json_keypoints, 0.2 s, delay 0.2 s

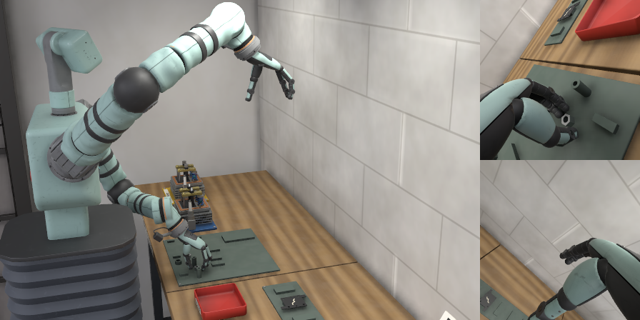R 484 -284 1464, 0 0 -100, 100 0 0, 81, tips 13 -10 103, 18 89 104, 3 90 105. L 329 -12 898, 0 0 -100, -94 35 0, 24, tips 13 -21 105, 20 -58 105, 5 -58 105. Base. Camera 85 -1639 1756, 22 93 -30, 97 -24 -3
{"right": {"points": [484.1, -284.1, 1584.4, 433.8, -283.9, 1464.4, 534.4, -283.9, 1464.5], "thumb": [12.6, -10.3, 103.3], "index": [17.8, 89.0, 104.3], "middle": [3.4, 89.6, 105.3]}, "left": {"points": [328.9, -12.1, 1018.5, 308.4, -4.6, 898.4, 349.9, -20.1, 898.5], "thumb": [12.7, -20.9, 104.7], "index": [20.3, -57.7, 105.5], "middle": [5.2, -57.9, 105.4]}, "base": [0.0, 0.0, 0.000]}

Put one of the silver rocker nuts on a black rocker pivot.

{"right": {"points": [484.0, -284.4, 1584.3, 433.8, -284.3, 1464.2, 534.4, -284.3, 1464.3]}, "left": {"points": [329.1, -12.1, 1017.5, 314.1, -6.5, 897.5, 344.7, -17.9, 897.5], "thumb": [12.6, -27.0, 104.7], "index": [20.3, -51.7, 105.5], "middle": [5.2, -52.9, 105.4]}, "base": [0.0, 0.1, 0.000]}
